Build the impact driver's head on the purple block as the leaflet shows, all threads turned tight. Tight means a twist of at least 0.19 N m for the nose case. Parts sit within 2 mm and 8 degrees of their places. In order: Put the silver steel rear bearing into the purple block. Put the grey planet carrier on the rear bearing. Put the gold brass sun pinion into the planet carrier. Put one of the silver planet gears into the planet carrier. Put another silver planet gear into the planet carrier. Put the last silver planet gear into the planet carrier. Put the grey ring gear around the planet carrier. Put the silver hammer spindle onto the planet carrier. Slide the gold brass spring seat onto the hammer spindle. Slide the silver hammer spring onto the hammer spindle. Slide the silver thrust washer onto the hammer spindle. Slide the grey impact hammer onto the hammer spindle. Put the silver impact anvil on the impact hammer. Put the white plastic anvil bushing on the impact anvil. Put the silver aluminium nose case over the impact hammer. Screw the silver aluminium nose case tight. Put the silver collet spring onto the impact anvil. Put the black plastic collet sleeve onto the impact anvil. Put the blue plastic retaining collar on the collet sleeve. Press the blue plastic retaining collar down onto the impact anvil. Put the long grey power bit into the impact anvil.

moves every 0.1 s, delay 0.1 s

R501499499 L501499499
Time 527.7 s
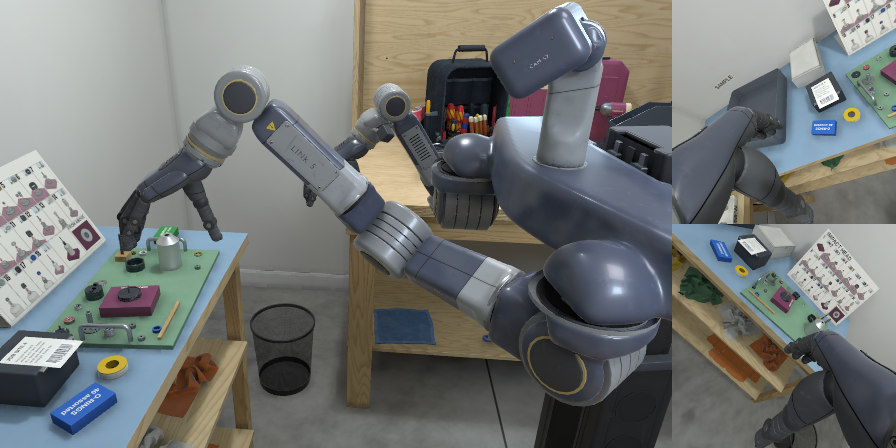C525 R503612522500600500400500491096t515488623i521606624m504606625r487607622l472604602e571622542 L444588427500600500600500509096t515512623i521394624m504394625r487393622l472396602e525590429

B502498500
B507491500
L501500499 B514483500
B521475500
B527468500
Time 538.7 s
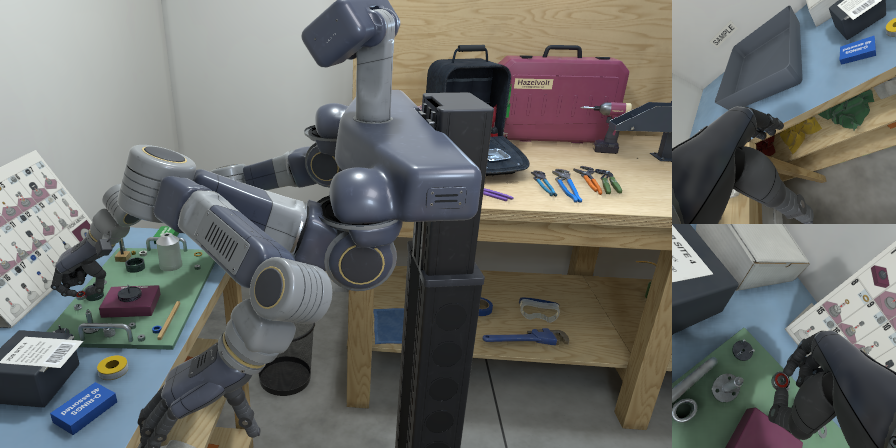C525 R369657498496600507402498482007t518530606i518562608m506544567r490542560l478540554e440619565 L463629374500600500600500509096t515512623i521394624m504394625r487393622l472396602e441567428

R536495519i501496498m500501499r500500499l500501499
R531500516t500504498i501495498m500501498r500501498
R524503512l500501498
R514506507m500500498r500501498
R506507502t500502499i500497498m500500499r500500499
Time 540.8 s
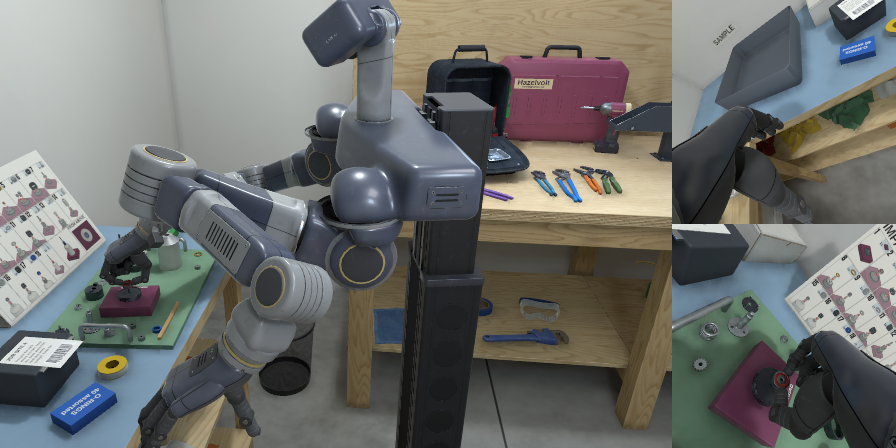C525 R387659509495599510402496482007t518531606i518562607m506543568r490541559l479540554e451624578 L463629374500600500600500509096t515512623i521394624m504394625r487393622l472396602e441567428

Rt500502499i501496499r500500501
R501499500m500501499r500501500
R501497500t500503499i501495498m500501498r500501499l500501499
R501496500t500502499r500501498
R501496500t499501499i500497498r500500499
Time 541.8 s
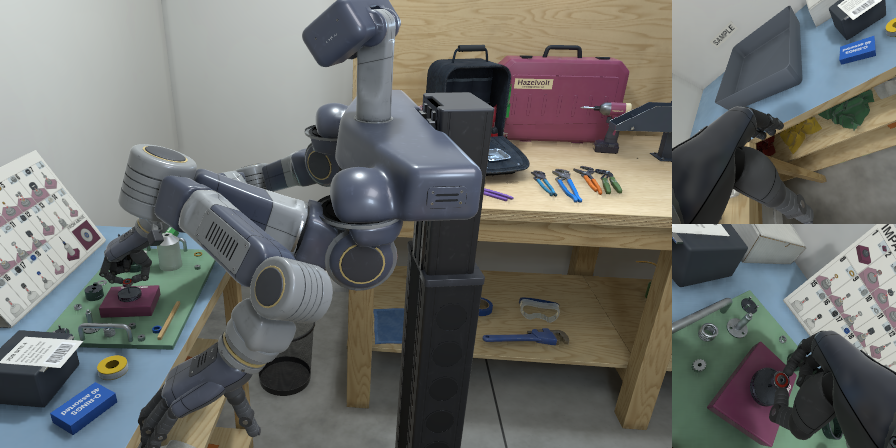C525 R387658509495599510402497482007t517531606i518562608m506544567r490541559l479540554e451623578 L463629374500600500600500509096t515512623i521394624m504394625r487393622l472396602e441567428

R501499500502500500500
R501500500503500501500
R501501500
R501502500
R501502500
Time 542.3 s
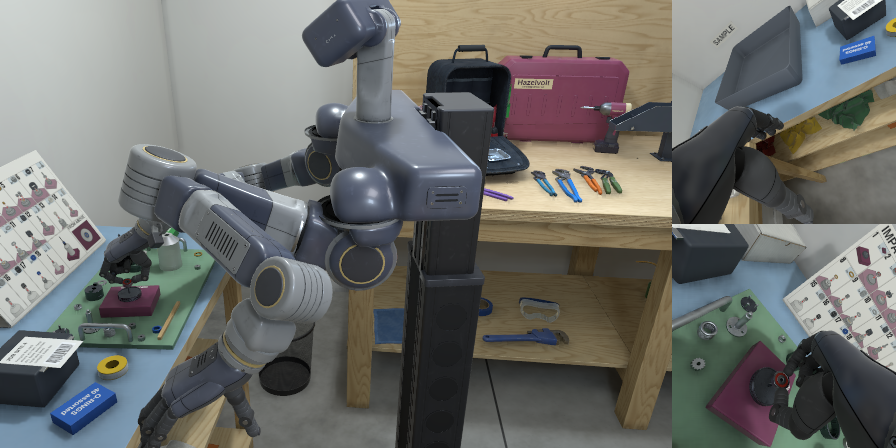C525 R387658509494599512402496482007t517531606i518562608m506543568r490541560l479540554e451623578 L463629374500600500600500509096t515512623i521394624m504394625r487393622l472396602e441567428

R501502500
R501501500
R501501500
hold
hold
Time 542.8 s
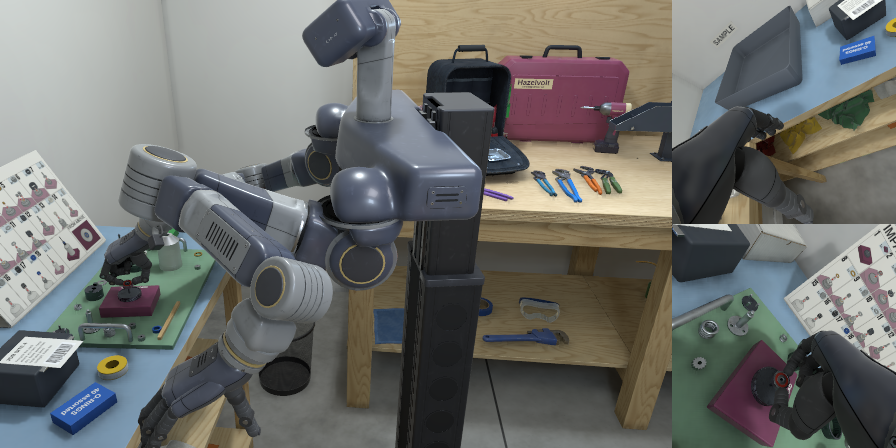C525 R387659509494599512402496482007t517531606i518562608m506543568r490541560l479540554e451624578 L463629374500600500600500509096t515512623i521394624m504394625r487393622l472396602e441567428

R501499500i501496498r500500501
R501498500t500502499r500501500
R501497500m500501499
R501496500t500501500 L501499500
R501496500501500501500
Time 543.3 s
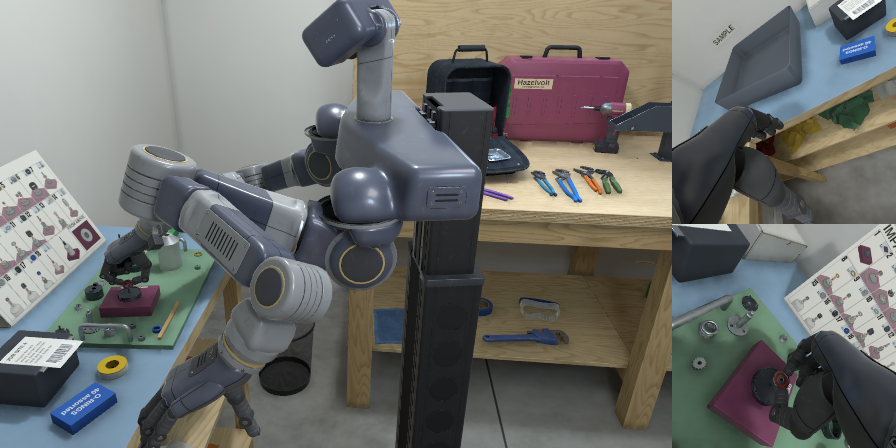C525 R387659509494599512402496482007t517531606i518562608m506544568r490542560l479540554e451623578 L463629374500600500600500509096t515512623i521394624m504394625r487393622l472396602e441567428

R501497500m500500501r500499500
R501498500t500501499i500497499
hold
hold
R502500500500500501500
